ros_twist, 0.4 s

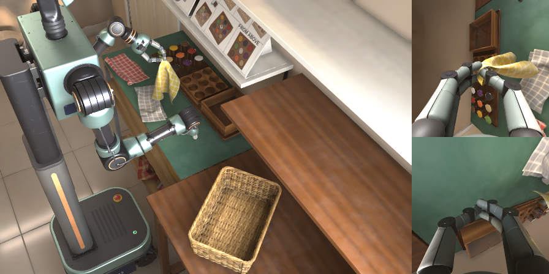R 470 -115 81, 23 42 -88, -10 91 41, 0, tips 0 -6 144, 12 2 146, -12 5 146. L 476 157 287, 65 -38 -66, -71 -1 -70, 0, tips 0 6 146, 12 -5 147, -12 -5 147. Base. Camera -114 -1208 1484, 34 56 -76, 87 -49 3

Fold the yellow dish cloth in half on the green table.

right_twist: {linear: {x: -0.002, y: -0.004, z: 0.000}, angular: {x: 0.00, y: 0.00, z: 0.00}}
right_gripper: {position: 0.000}
right_thumb: {thumb_x: 0.000, thumb_y: 0.000, thumb_z: 0.000}
right_index: {index_x: 0.000, index_y: 0.000, index_z: 0.000}
right_middle: {middle_x: 0.000, middle_y: 0.000, middle_z: 0.000}
left_twist: {linear: {x: -0.002, y: -0.005, z: 0.002}, angular: {x: 0.00, y: 0.00, z: 0.00}}
left_gripper: {position: 0.000}
left_thumb: {thumb_x: 0.000, thumb_y: 0.000, thumb_z: 0.000}
left_index: {index_x: 0.000, index_y: 0.000, index_z: 0.000}
left_middle: {middle_x: 0.000, middle_y: 0.000, middle_z: 0.000}
cmd_vel: {linear: {x: -0.092, y: -0.129}, angular: {z: -0.406}}
